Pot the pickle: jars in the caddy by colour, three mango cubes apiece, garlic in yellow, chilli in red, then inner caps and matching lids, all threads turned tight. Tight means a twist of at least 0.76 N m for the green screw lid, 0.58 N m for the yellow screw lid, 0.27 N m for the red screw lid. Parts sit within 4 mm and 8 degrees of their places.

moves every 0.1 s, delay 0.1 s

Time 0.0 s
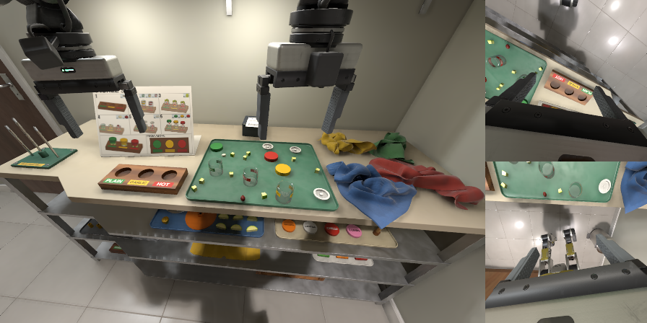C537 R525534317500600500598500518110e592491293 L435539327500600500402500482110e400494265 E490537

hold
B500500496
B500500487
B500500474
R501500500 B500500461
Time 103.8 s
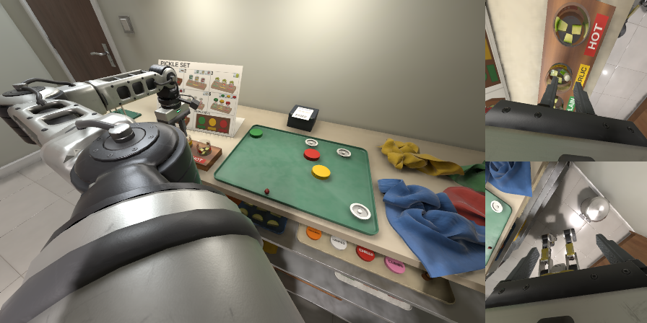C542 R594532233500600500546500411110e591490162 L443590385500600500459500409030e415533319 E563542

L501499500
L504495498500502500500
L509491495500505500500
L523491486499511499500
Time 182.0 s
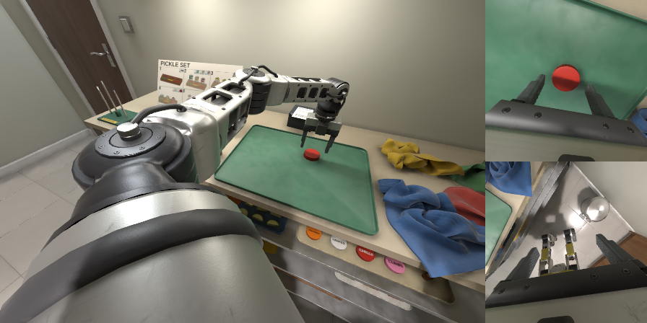C542 R594532233500600500546500411110e590490162 L570598381500600500592500460078e506533349 E563542

L499510499
L499514499
L499515500
L500514500
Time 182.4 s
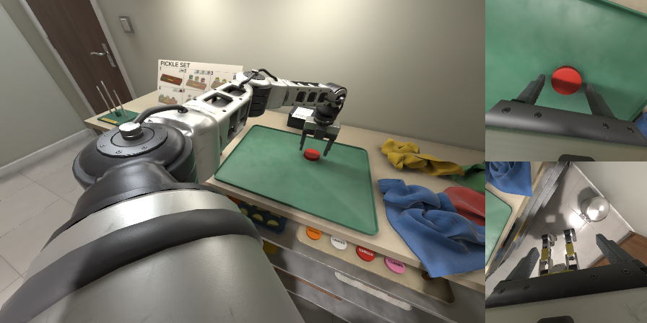C542 R594532233500600500546500411110e590490162 L570602380500600500592500460078e506534349 E563542

L500511500
L500506499
hold
L501500500
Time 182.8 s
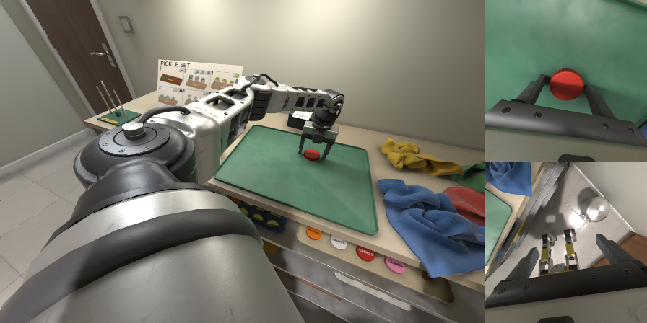C542 R594532233500600500546500411110e590490162 L570606380500600500592500460078e507537348 E563542

hold
L500500500500500500469
hold
hold
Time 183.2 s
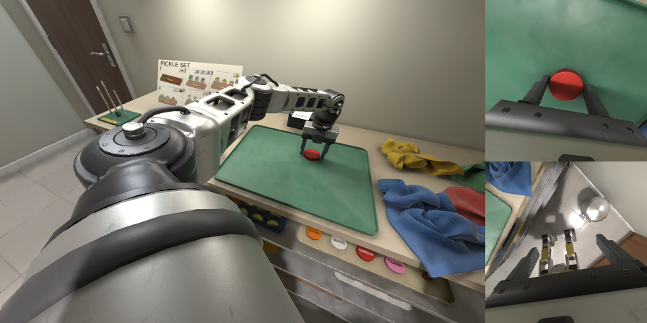C542 R594532233500600500546500411110e590490162 L570606380500600500592500460059e507537348 E563542

hold
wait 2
L500493500
L497486500500499500500
L483483500500497500500
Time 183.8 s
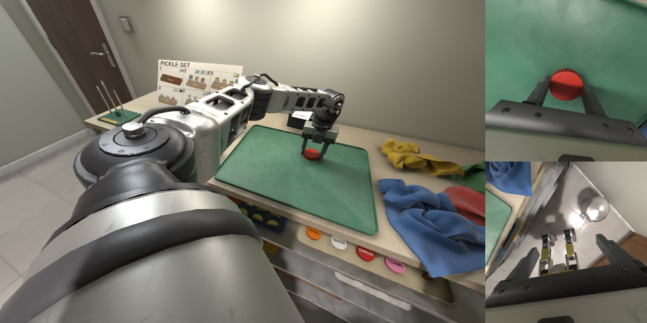C542 R594532233500600500546500411110e590490162 L570605380500600500592500460058e507536348 E563542

L466484500500494500500
L451484500499491500500
L442484499499489500500
L437485500499488500500
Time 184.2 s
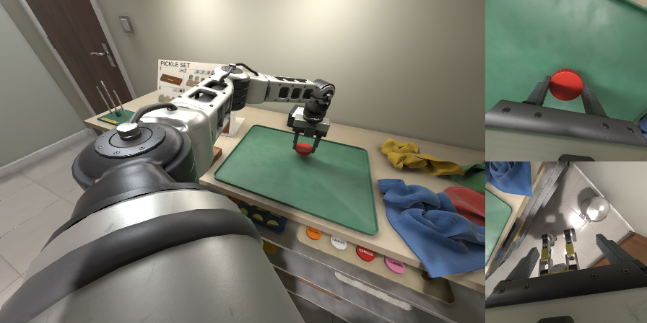C542 R594532233500600500546500411110e590490162 L557598380500600500595500468058e491532353 E563542

L436487499499488501500
L436488499499487501500
L435489500500487501500
L435489500500487500500
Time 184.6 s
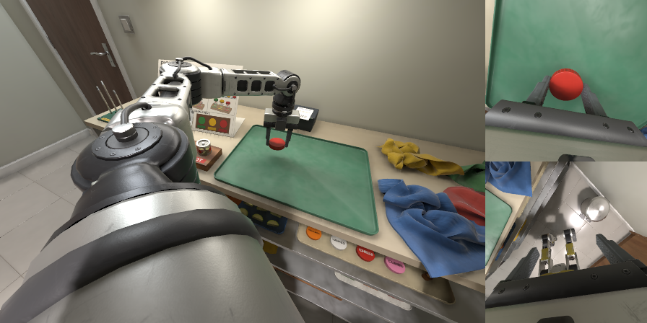C542 R594532233500600500546500411110e590490162 L530592380500600500599500485058e464530353 E563542

L436489499499486500500
L436490500499486501500
L436491500499487501500e455506471
L435493500500488501500e457508468
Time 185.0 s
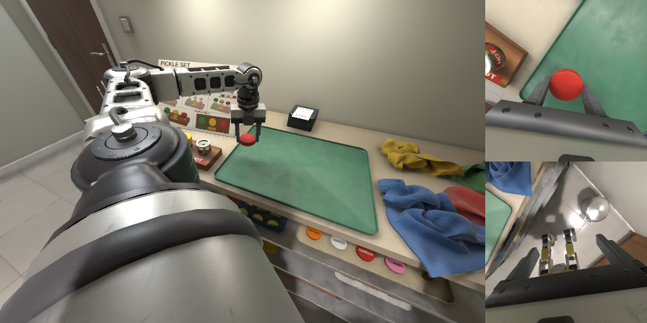C542 R594532233500600500546500411110e590490162 L503587380500600500600500506058e440530344 E563542

L436494499500489500500e461507467
L440495499500490500500e468506468
L446498499499491501500
L464503500500494501500
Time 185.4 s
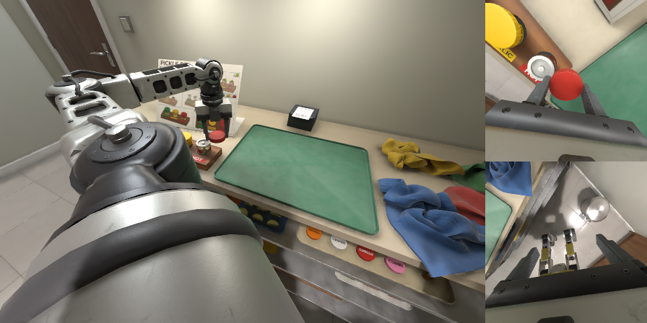C542 R594532233500600500546500411110e590490163 L476585379501600500597499522058e423534330 E563542

L480506500500496501500
L493504500
L498502501
hold
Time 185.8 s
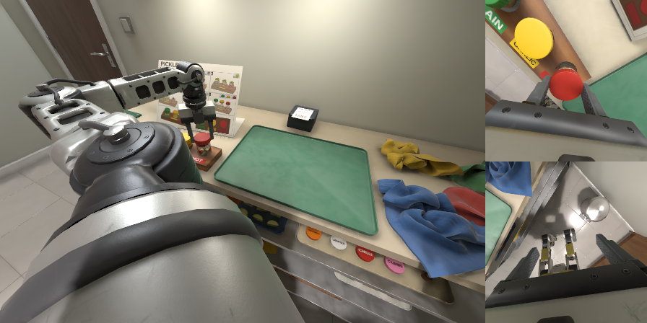C542 R594532233500600500546500411110e590490162 L465587379500600500596500529058e419534324 E563542

hold
hold
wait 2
L501500499506500501500
L501501498511500503500
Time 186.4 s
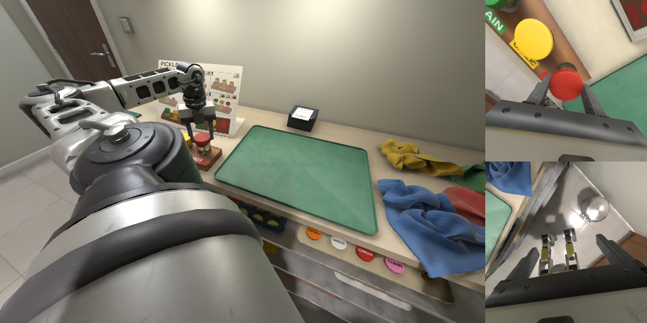C542 R594532233500600500546500411110e590490162 L465587379500600501596500529058e419534324 E563542

L500503497512500503500
L500505498509500503500
L501505499505500502500
L500504500
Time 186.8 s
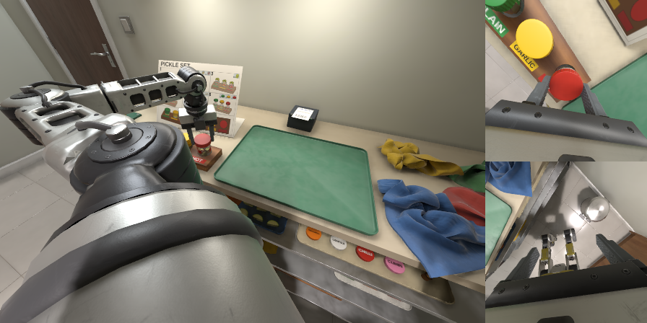C542 R594532233500600500546500411110e591490162 L466588378495599516596500529058e416534320 E563542

L499503502
L499502504
L500501504
L499500503
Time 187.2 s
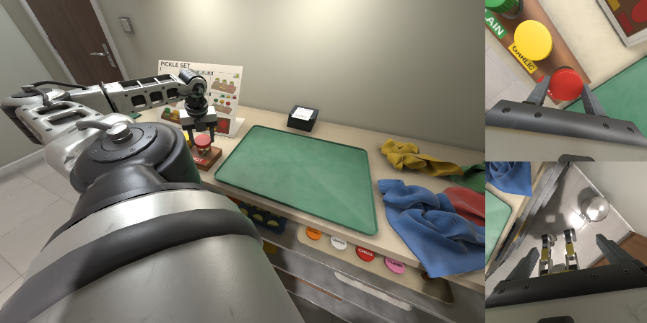C542 R594532233500600500546500411110e590490162 L465589379495599516596500529058e416534320 E563542

L499501502496501498500e503504504
L500502501492500497500
L500502501490500497500
L500502500491500498500
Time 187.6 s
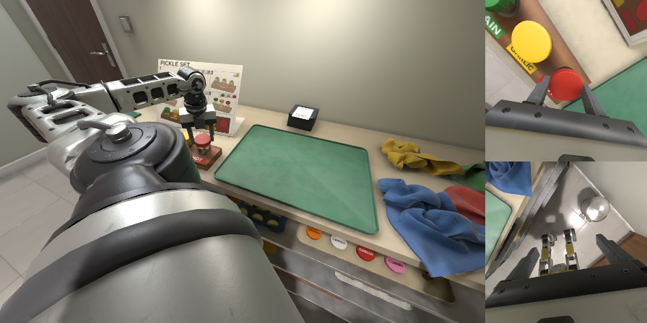C542 R594532233500600500546500411110e590490162 L465589380498600509596500529058e417534322 E563542

L500503498494500498500
L501504497496500499500
L501505498
L500505500
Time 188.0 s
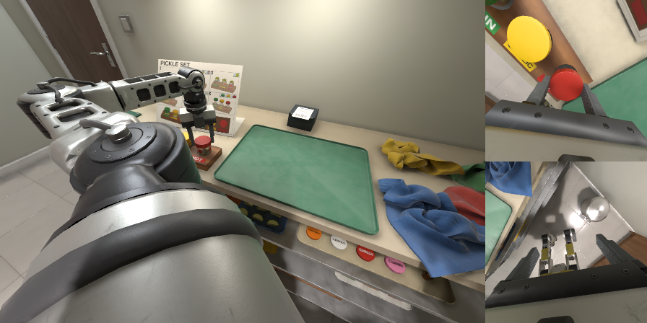C542 R594532233500600500546500411110e590490163 L465590379500600500596500528058e419534324 E563542

hold
L500502500
hold
hold
hold
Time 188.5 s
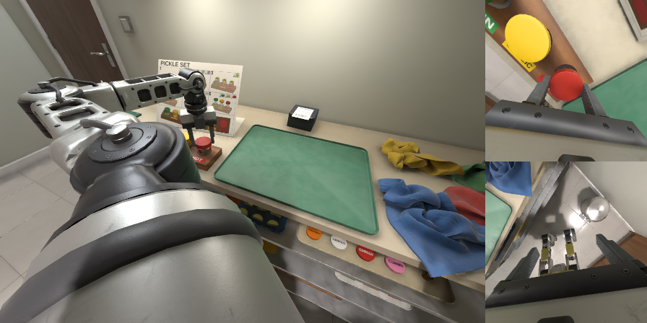C542 R594532233500600500546500411110e590490163 L465591379500600500596500528058e419534324 E563542

L500502500500504500500
L500504500500522500500e501502501
L500506500500541500500e501502501
L500508500500551500500
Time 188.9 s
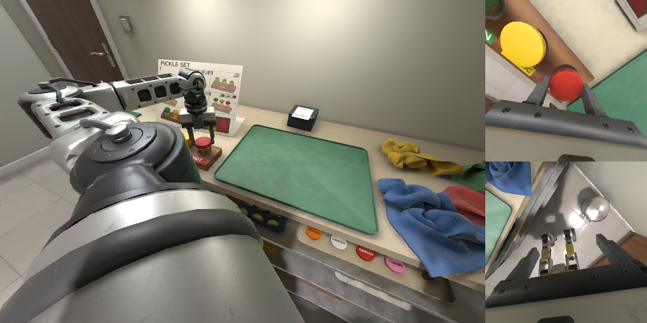C542 R594532233500600500546500411110e590490163 L465591379500600500600500508058e419534324 E563542

L500509500500554500500e500499500
L500509500500554500500e501501501
L500509500500554500500e500500500
L500509500500554500500e500499500
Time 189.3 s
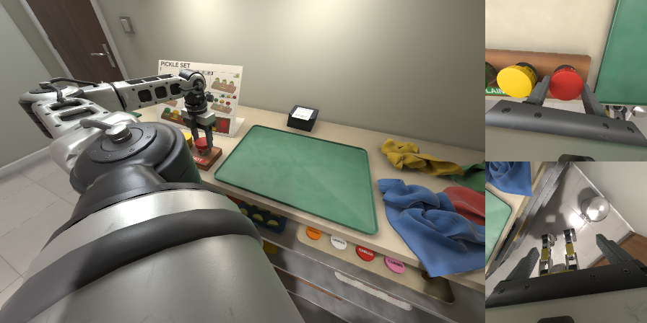C542 R594532233500600500546500411110e590490163 L465592380500600500577500436058e419534325 E563542

L500509500500554500500e500499500
L500509500500554500500e500499500
L500509500500554500500e500499500
L500509500500554500500e500500500
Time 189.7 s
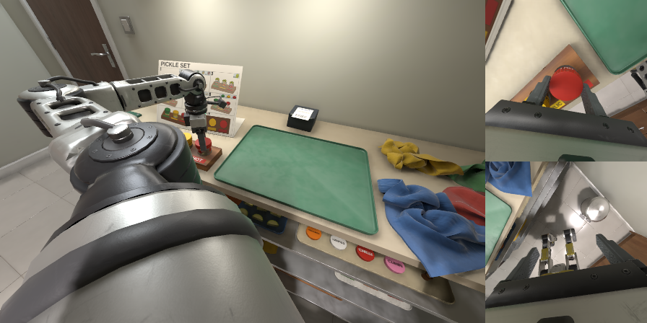C542 R594532233500600500546500411110e590490163 L465592380500600500509500400058e419533325 E563542

L500509500500554500500e500500500
L500509500500554500500e500500500
L500509500500554500500e500499500
L500509500500554500500e500499500
